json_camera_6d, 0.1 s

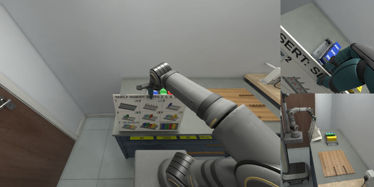R 59 18 536, 0 80 60, 0 -60 80, 0, tips 12 34 104, 19 43 106, 5 44 105. Base. Head 0 46. Camera 682, 0 -70 -72
{"arm": {"position": [0.059, 0.018, 0.536], "rotation": [-1.000, 0.002, -0.002, -0.003, -0.603, 0.798], "gripper": 0.000, "thumb": [0.012, 0.034, 0.104], "index": [0.019, 0.043, 0.106], "middle": [0.005, 0.044, 0.105]}, "base": [0.000, 0.000, 0.000], "head": [0.000, 0.801]}

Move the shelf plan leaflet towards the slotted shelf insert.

{"arm": {"position": [0.059, 0.007, 0.552], "rotation": [-1.000, 0.002, -0.002, -0.003, -0.546, 0.838], "gripper": 0.000, "thumb": [0.017, 0.064, 0.087], "index": [0.015, 0.027, 0.097], "middle": [0.004, 0.029, 0.096]}, "base": [0.000, 0.000, 0.000], "head": [-0.001, 0.801]}
